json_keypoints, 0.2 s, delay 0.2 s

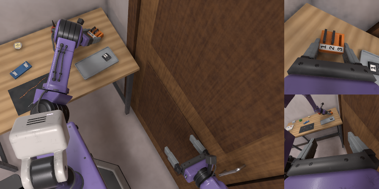R 413 -52 1122, 4 92 -39, 99 -8 -7, 94. L 418 709 822, 75 26 -61, 33 -95 0, 68. Camera 139 -111 2002, 26 30 -92, 86 -50 8
{"right": {"points": [408.2, -162.1, 1168.6, 356.7, -47.4, 1125.6, 470.1, -56.1, 1117.9]}, "left": {"points": [328.0, 677.7, 895.9, 431.8, 667.3, 822.2, 403.3, 750.0, 822.4]}}

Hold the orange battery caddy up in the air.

{"right": {"points": [409.7, -153.3, 1165.2, 376.4, -40.9, 1119.9, 450.2, -45.3, 1115.4]}, "left": {"points": [327.1, 681.2, 906.7, 429.0, 671.9, 833.0, 406.3, 746.1, 833.2]}}
